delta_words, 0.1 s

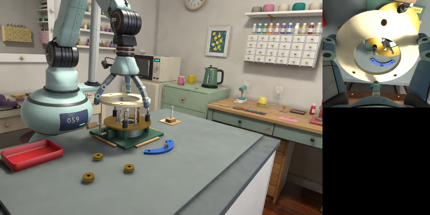R -114 177 735, 1 100 0, 88 -1 48, 142, tips 0 -91 141, 81 46 139, -79 46 140. Base. Camera 334, 2 25 97, 100 -7 0

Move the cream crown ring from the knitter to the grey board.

R left 4 up 7 near 53 tipaway 0t500523508i466480511m534484510 B500500500
